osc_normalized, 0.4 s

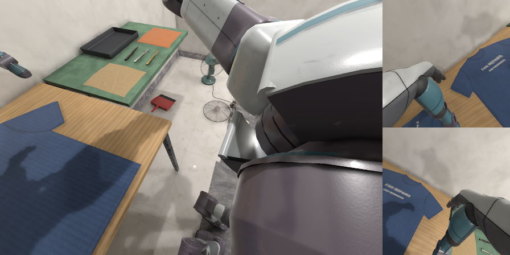R 699 -129 285, 0 0 -100, 100 0 0, 119, tips 21 -14 152, 30 130 154, 6 130 155. L 686 514 284, 0 0 -100, -100 0 0, 119, tips 22 14 152, 30 -130 154, 6 -130 154. Base. Head -65 58. Camera 205 -62 446, 22 -48 -85, -91 -42 0

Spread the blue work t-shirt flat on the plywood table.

[0.000, 0.000, 0.000, 0.000, 0.000, 0.000, -1.00, 0.000, 0.000, 0.000, 0.000, 0.000, 0.000, 0.000, 0.000, 0.000, 0.000, 0.000, 0.000, 0.000, 0.000, 0.000, -1.00, 0.000, 0.000, 0.000, 0.000, 0.000, 0.000, 0.000, 0.000, 0.000, -0.093, -0.328, 0.152, 0.000, 0.000]
